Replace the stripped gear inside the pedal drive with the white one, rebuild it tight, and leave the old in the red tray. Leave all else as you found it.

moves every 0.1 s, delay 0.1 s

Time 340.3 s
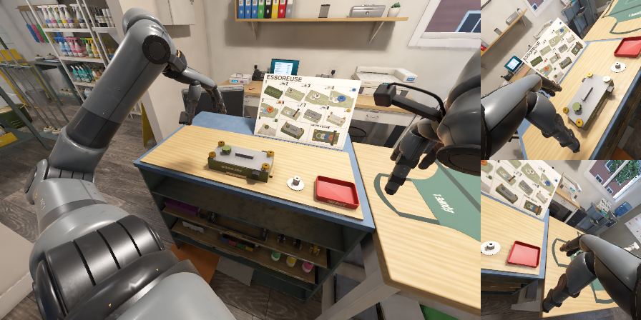C538 R578556313500600500569500573096t517487622i529606624m506607625r482607621e613528221 L476550370500600500431500427096t517513622i529394623m506393625r482393621e407565314 E544538

hold
R500498500 L500498500
R500494500e500495500 L500494500e500495500
R500489500e500489500 L500489500e500489500
R500485499e500484500 L500484499e500484499
R500481499e500480500 L500480499e500480500
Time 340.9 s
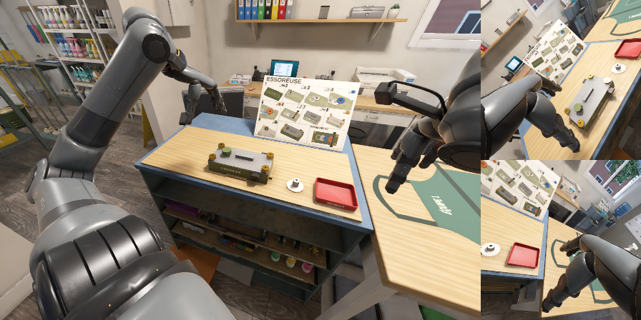C538 R578556313500600499569501573096t517487622i529606624m506607625r482607621e613529221 L476550370500600500431500427096t517513622i529394623m506393625r482393621e407566314 E544538

R500476500e500478500 L500476500e501477501
R500473500e499477501 L500474500e501476502
R500476500e499478500 L500477500e500478501
R500481500e500481500 L500481500e500481500
R500482500e500481500 L500481500e500481500
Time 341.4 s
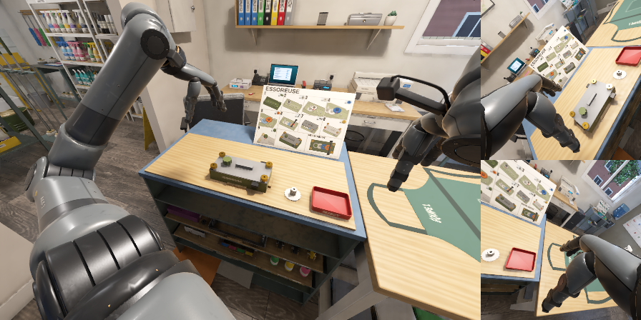C538 R578554313500600499569501573096t517487622i529606624m506607625r482607621e613528221 L476548370500600500431500427096t517513622i529394623m506393625r482393621e408565315 E544538

R500480500e500480500 L500480500e500480500
R500480499e500481500 L500481500e500481500
R500482499e500482500 L500482499e500482500
R500483500e500482500 L500482499e500482500
R500482500e500482500 L500482500e500482500
